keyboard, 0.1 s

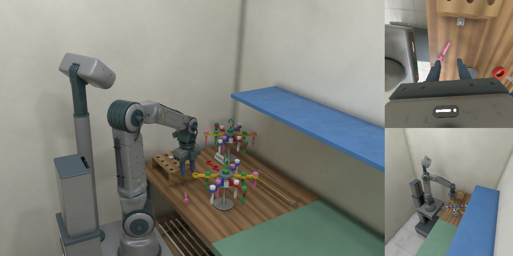R 3 806 1364, 4 100 2, 76 -4 64, 38. Base. Camera 934, 1 40 92, 100 -3 0

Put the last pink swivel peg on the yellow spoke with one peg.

> a1 f10 w2 e7
